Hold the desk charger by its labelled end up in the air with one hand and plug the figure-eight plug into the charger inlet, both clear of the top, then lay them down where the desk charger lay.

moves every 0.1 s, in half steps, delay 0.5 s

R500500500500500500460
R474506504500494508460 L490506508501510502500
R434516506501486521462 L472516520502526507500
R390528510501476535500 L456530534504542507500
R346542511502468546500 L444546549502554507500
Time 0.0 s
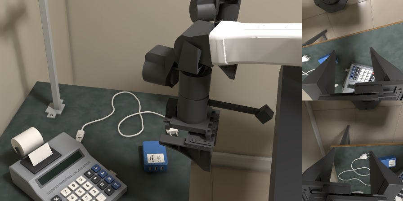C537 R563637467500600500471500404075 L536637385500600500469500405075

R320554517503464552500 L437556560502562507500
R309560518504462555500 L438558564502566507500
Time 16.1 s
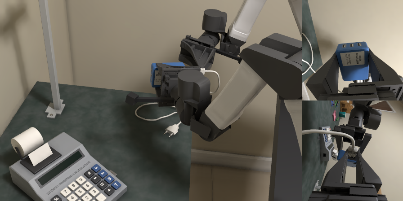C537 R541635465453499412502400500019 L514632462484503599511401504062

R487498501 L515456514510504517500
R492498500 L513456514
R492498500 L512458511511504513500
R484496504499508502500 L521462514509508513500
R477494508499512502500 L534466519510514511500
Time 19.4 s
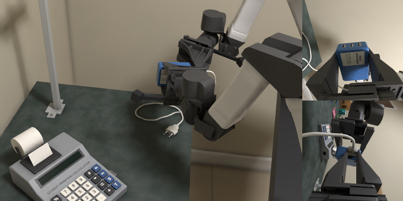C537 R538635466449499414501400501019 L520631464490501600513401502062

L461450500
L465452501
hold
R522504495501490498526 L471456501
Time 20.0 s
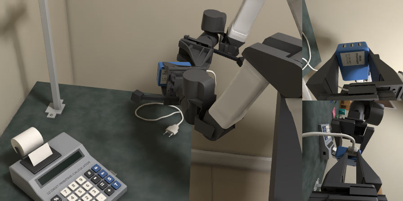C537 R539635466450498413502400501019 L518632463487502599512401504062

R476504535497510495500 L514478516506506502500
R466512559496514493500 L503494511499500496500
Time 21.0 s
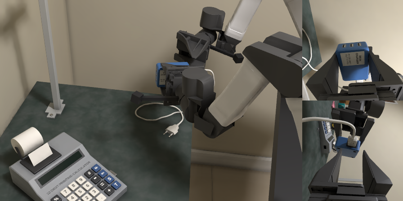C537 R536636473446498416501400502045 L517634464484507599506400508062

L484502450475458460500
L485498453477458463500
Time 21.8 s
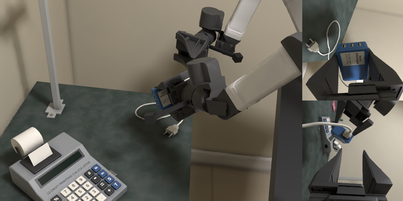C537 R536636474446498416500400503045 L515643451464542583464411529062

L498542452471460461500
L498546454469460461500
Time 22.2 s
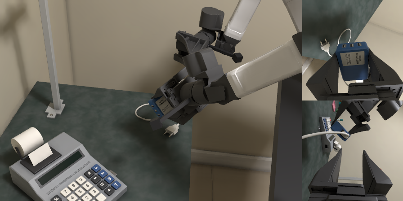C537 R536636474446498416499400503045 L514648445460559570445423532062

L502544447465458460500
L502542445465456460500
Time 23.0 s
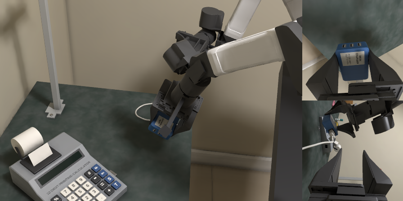C537 R536636474446498416499400503045 L514660434469587538413458526062

L477572508488470476500
L481588501491476481500
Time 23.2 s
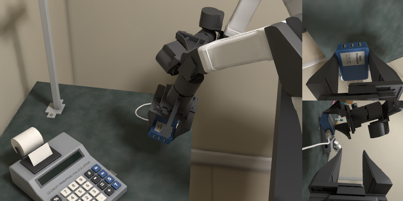C537 R536636474446498416499400503045 L514663432475592529407468520062

L503592482488484482500
L520586470486490482500
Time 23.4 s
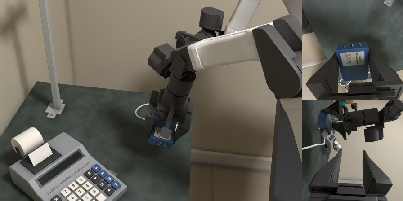C537 R536636474446498416499400503045 L514665430480595523404476516062

L524562473490494485500
L520540480
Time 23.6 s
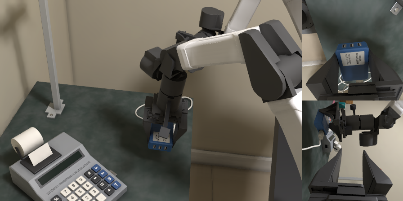C537 R536636474446498416499400503045 L513670430488598514401487508062

L517526484496498493500
hold
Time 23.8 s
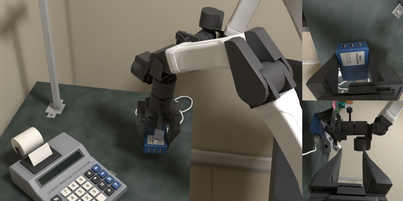C537 R536636474446498416499400503045 L510675431490599512401490502062

hold
L523524475492498490513
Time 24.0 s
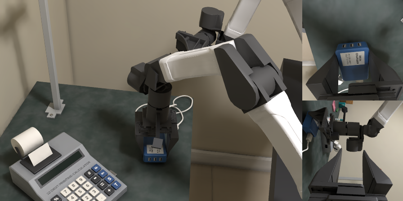C537 R536636474446498416499400503045 L511682429495600508400495500062

L528516470489498487500
L520478478491498487500
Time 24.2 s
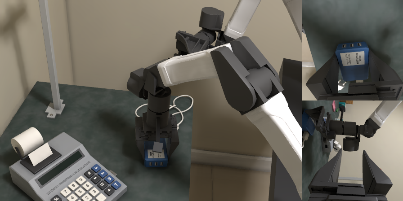C537 R536636474446498416499400503045 L512684428496600506400496499062

L501428496498500493500
L496384509502504499500
L495352513507510504500
L502346492508512502500
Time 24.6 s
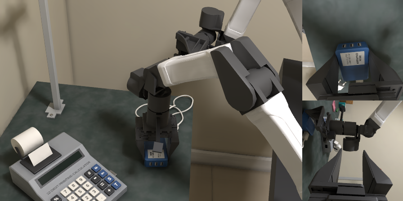C537 R536636474446498416499400503045 L512684428496600506400496499068

L508352469508510500500
L508378454506504500500
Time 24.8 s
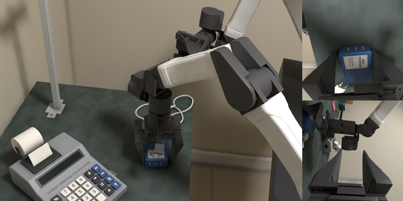C537 R536636474446498416499400503045 L514685426498600504400498499075

L505412450504500499500
L503448455
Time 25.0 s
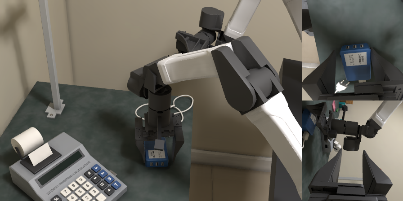C537 R536636474446498416499400503045 L513681427499600503400499499075

L509476467
hold
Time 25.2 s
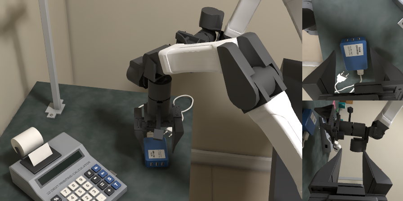C537 R536636474446498416499400503045 L513672427498600504400498501075

hold
hold
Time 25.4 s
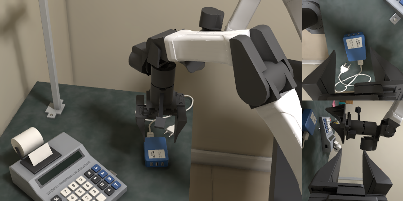C537 R536636474446498416499400503045 L513661426497600507400497503075

hold
hold
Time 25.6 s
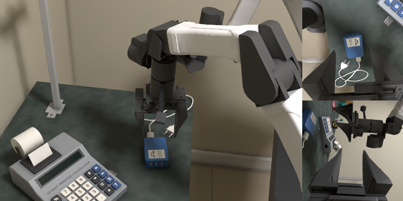C537 R536636474446498416499400503045 L512656422496600508400496502075

hold
hold
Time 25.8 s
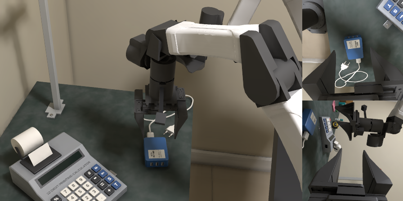C537 R536636474446498416500400503045 L512656421497600507400497502075

hold
hold
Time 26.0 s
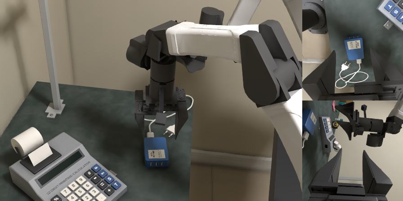C537 R536636474446498416500400503045 L512656421497600507400497502075

hold
hold
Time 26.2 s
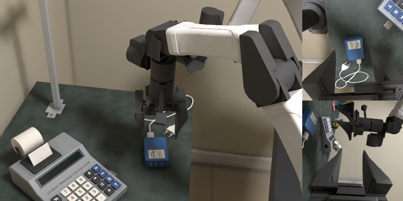C537 R536636474446498416500400503045 L512656421497600507400497502075

hold
hold
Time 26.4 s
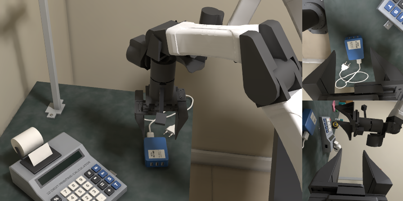C537 R536636474446498416500400503045 L512656421497600507400497502075

hold
hold
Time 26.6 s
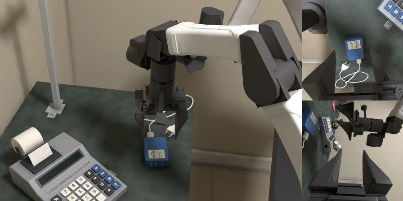C537 R536636474446498416500400503045 L512656421497600507400497502075

done
